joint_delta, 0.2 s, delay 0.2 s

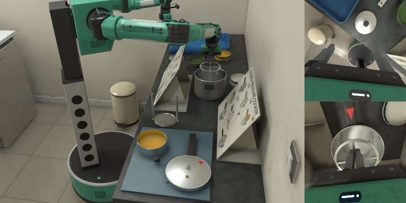R joints 94 44 -110 86 94 -73 -21, 655 -293 1029, 0 0 -100, 89 -46 0, 5. L joints 61 44 -59 107 72 -105 55, 562 230 1075, 0 0 -100, 0 -100 0, 110. Torso joints 774. Base. Camera -87 -1772 1877, 21 81 -55, 96 -28 -5

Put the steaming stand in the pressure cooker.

R445492497471472543491495 B500500500
